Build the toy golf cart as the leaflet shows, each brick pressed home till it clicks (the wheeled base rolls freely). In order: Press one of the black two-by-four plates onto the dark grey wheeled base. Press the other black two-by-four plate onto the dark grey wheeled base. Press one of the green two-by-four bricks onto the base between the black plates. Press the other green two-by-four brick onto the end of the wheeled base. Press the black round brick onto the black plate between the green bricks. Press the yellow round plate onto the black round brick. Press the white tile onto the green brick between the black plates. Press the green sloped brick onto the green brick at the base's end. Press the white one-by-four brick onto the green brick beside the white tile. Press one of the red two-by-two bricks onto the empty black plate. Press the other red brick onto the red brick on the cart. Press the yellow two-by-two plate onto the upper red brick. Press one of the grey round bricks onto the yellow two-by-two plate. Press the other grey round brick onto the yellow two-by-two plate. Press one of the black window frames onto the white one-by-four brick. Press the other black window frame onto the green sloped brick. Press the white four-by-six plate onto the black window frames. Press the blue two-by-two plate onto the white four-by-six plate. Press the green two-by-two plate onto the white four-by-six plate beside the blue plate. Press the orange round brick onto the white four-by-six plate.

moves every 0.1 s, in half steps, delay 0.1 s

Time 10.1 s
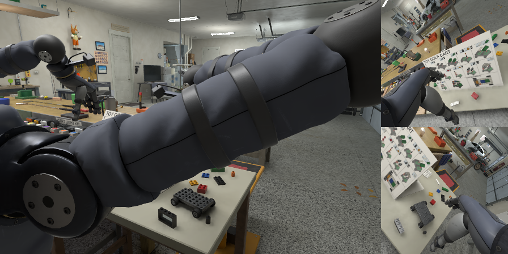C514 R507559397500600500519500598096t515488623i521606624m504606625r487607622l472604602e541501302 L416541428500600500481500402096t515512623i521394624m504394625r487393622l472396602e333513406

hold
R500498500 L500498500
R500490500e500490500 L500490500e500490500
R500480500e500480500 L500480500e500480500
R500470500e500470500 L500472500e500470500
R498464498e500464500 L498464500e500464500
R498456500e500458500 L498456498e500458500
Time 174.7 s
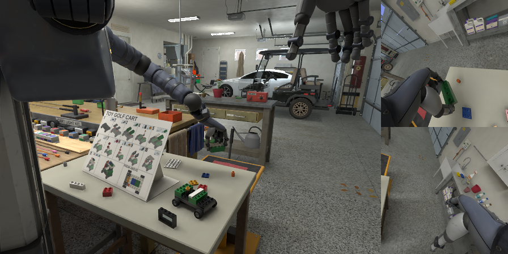C514 R555497347500600500592500540096t515488623i521606624m504606625r487607622l472604602e497438265 L529582469501600500405501468038t515490625i513418625m506455563r490458556l478459551e447500506

L460452381500460502500e558530457
L452456382500460500500t501462491i507538490r499499500e567536445
L445460383500460502500e569542433
L437460387500464502500e564546424
L425460397500468502500e556544423
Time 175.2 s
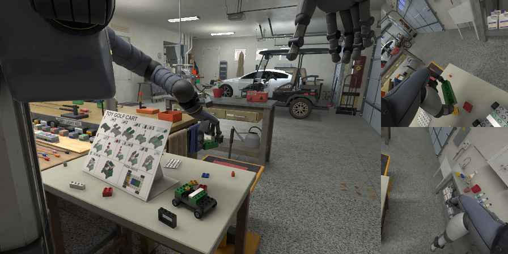C514 R556497347500600500592500540096t515488623i521606624m504606625r487607622l472604602e496438265 L519570442501600500421501439038t513489624i517418626m506455563r490457556l478459551e462507494

L418490425500478502500e545522443
L421544466500492500500t508463491e514514476
L440592498500502500500e482528497
L464620508t509462491e468542498
L482616509500504502500e473538493
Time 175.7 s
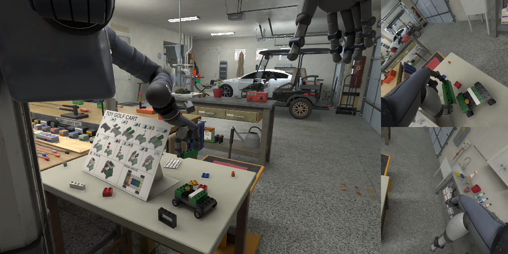C514 R556497346500600500592500540096t515488623i521606624m504606625r487607622l472604602e496438265 L498574423502600500434501425038t511489624i520418626m506455563r490457556l478459551e468515483

L493592505e481530493
L498560500t507462491i499539489e489522492
L500536498e495512495
L500520500498500500500
L500510502
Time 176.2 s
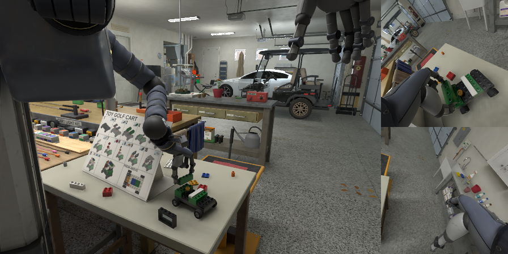C514 R556497347500600500592500540096t515488623i521606624m504606625r487607622l472604602e496438265 L496595424501600500433500426038t515490625i516418625m506455563r490457556l478459551e464523481

L500504502i506537490
hold
hold
hold
Lt500461491
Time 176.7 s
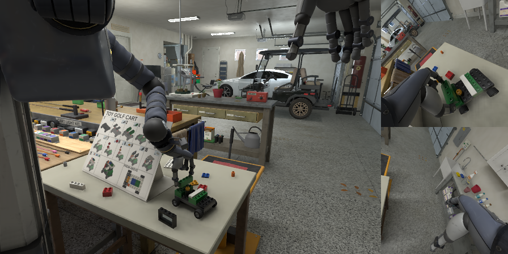C514 R555497347500600500592500540096t515488623i521606624m504606625r487607622l472604602e496438265 L496597425501600499433500426038t518490625i514418625m506455563r490457556l478459551e463523481

L500500500
L498504500502502500500
L496510497
L498512498502502502500
L500510498
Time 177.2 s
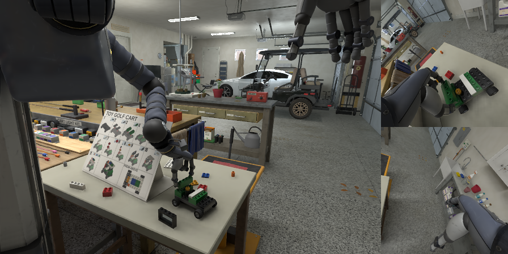C514 R555497347500600500592500540096t515488623i521606624m504606625r487607622l472604602e496438265 L496598424501600500432500427038t517490625i515418625m506455563r490457556l478459551e463524480

L500508500
L500508500
L502506500
L502506500t501462491i505538490
L502506500
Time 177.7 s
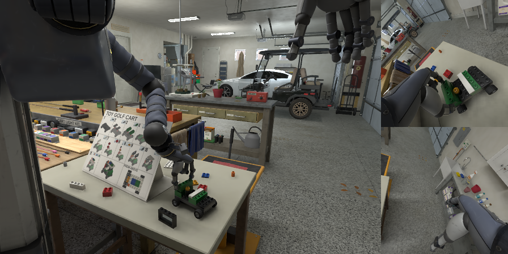C514 R556497347500600500592500540096t515488623i521606624m504606625r487607622l472604602e496438265 L496600424500600500432500427038t517490625i515418625m506455563r490457556l478459551e463525479

L500508500
L498512502
L498516502
L496520501
L496524501
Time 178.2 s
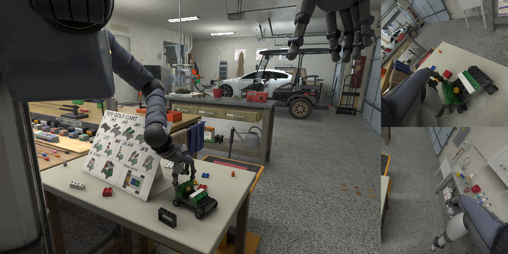C514 R555497347500600500592500540096t515488623i521606624m504606625r487607622l472604602e496438265 L496601424501600500432500427038t516490624i518418626m506455563r490457556l478459551e463525479

L495528503
L493532503
L493534503
L496530501e501506492
R502500502 L499502504500500502500t503467492i501531491e500500502
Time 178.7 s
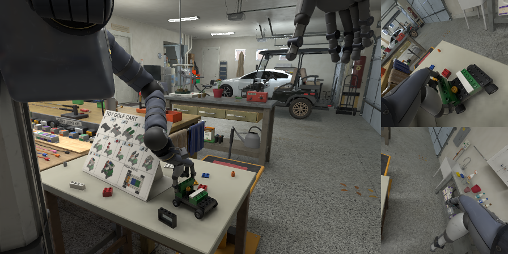C514 R555497347500600500592500540096t515488623i521606624m504606625r487607622l472604602e497438265 L496603423501600500432501427033t515487624i518423625m506455563r490457556l478459551e462526478

L497502506t503466492i501532491
Lt503466491i502533490
hold
R498500498
hold
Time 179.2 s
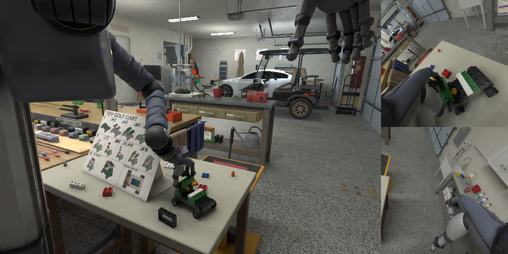C514 R556497347500600500592500540096t515488623i521606624m504606625r487607622l472604602e496438265 L497603424500600499432500427031t514485624i516424624m507455563r490457556l478459551e462526479

L496504499
L496502499
L496498499
L496498499
hold
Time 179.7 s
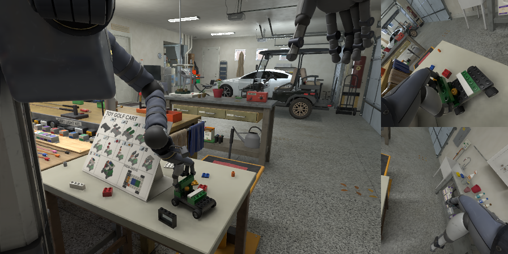C514 R556497347500600500592500540096t515488623i521606624m504606625r487607622l472604602e496438265 L496603424500600500432500427031t515485624i516424624m507455563r490457556l478459551e462526479

hold
hold
Lt500474495i502524495
Lt500491499i501508499
Lt500501500i500499500
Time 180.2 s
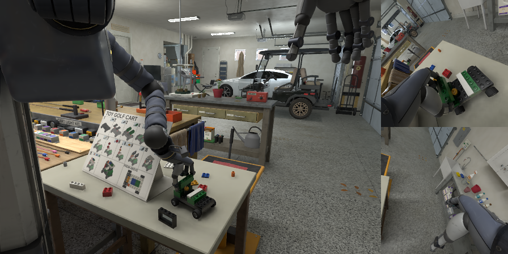C514 R555497347500600500592500540096t515488623i521606624m504606625r487607622l472604602e496438265 L496602424500600500432500427031t515485624i516424624m507455563r490457556l478459551e462526479

Lt500502500i500498500
Lt500503500i499498500
Lt500503500i499497500
Lt500511500i499488501m500501505r500502503l500500503
Lt500509500i499488501m500501506r500501503l500501503
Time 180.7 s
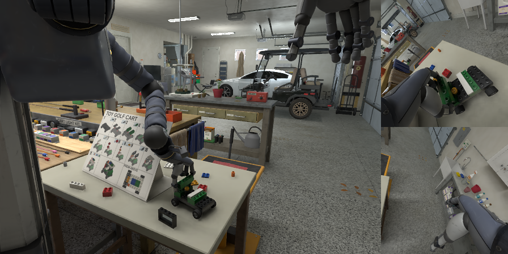C514 R555497347500600500592500540096t515488623i521606624m504606625r487607622l472604602e496438265 L496603424500600500432500427037t515490624i516420624m507455563r490457556l478459551e462526479

Lt500505500i500493500m500500506r500502506l501502506
Li500499500m500500506r500501504l501501503
Lt500499500m500500505l500500503
Lr500500502l500500502
hold
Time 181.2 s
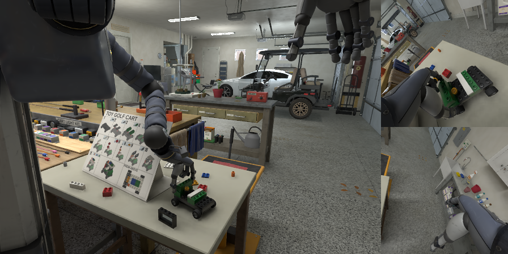C514 R555497347500600500592500540096t515488623i521606624m504606625r487607622l472604602e496438265 L496603424500600500432500427050t515497624i515409625m507456573r490459562l478460557e462526479

Lm500500501r500500502
L500496500r500500502l501500501
L500478500
L500462500
L500468500
L502482502
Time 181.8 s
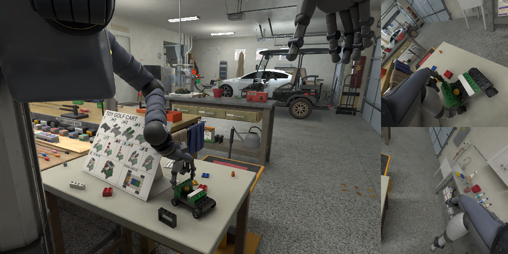C514 R555497347500600500592500540096t515488623i521606624m504606625r487607622l472604602e496438265 L496598424500600500432500427049t515497624i515410625m507456574r490459565l479460559e462525480

L508494510
L519498518
L523500520e506484509
L525500521
L525500521
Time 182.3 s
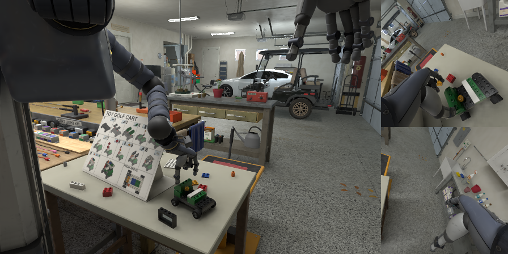C514 R555497347500600500592500540096t515488623i521606624m504606625r487607622l472604602e496438265 L499596426500600500432500427049t515497624i515410625m507456574r490459565l479460559e463522482

L521500520
L512500512
L503500505502500500500
hold
hold
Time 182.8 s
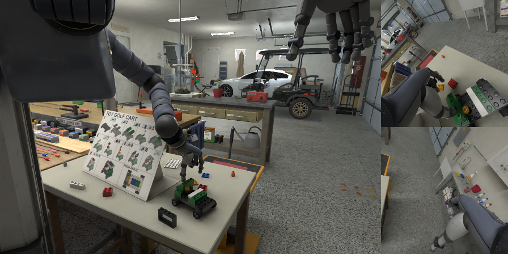C514 R555497347500600500592500540096t515488623i521606624m504606625r487607622l472604602e496438265 L504596431500600500432500427049t515497624i515410625m507456574r490459565l479460559e463520484

hold
L500502500
L500506500
L500508500
L498510500
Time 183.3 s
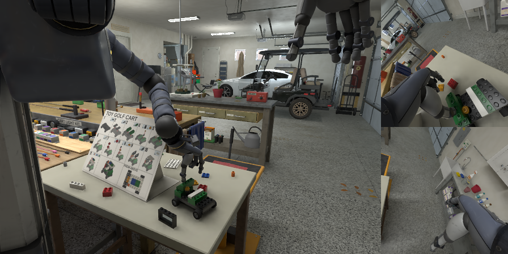C514 R555497347500600500592500540096t515488623i521606624m504606625r487607622l472604602e496438265 L504596431500600501432500427050t515497624i515410625m507456574r490459565l479460559e463520484

L498510500
L500512500
L500512500
L498510500
L498510500
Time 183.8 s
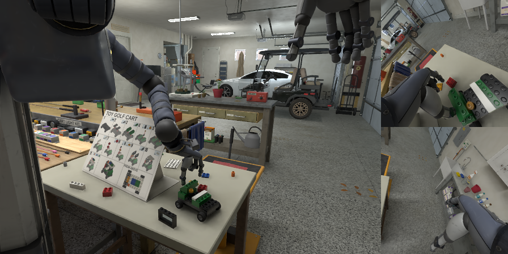C514 R555497347500600500592500540096t515488623i521606624m504606625r487607622l472604602e496438265 L503599431500600501432500427049t515497624i515410625m507456574r490459565l479460559e463522483

L498510498
L500510498e503500496
L500510500e503498496
L500510500
L498512500
